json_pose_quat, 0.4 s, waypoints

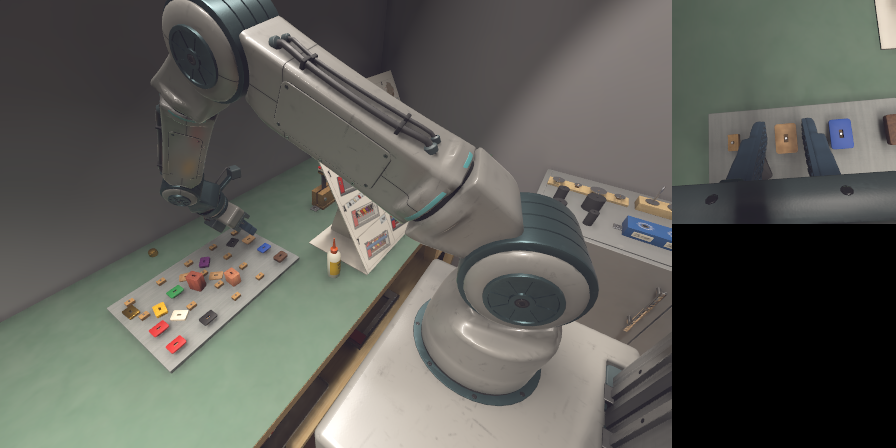R 630 -52 62, 1 -54 -84, -100 -3 0, 31. Base. Camera 82 300 562, 46 -63 -62, -80 -60 1
{"arm": {"position": [0.630, -0.052, 0.062], "rotation": [0.195, 0.689, -0.669, 0.200], "gripper": 0.031}, "base": [0.000, 0.000, 0.000]}

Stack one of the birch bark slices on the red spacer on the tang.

{"arm": {"position": [0.630, -0.051, 0.035], "rotation": [0.194, 0.690, -0.669, 0.199]}}
